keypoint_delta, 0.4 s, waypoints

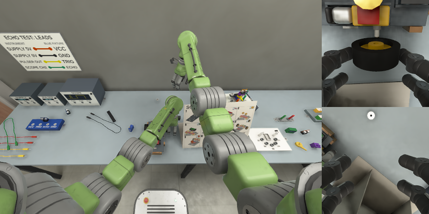R 120 516 583, 0 100 0, 68 0 74, 57, tips 19 -37 146, 18 37 146, -18 37 146, -18 -37 146. L 68 751 411, 0 100 0, 2 0 100, 50, tips 19 33 146, 18 -33 148, -18 -44 147, -18 45 147. Base. Head 0 52. Camera 1604, 0 79 62, 100 0 0

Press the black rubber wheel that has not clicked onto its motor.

R501500500498500500498501500t500500500i500501500m500501500r500500500 L496504500501500487502501515t500492499i500510498m500500500r500500500 B500500500
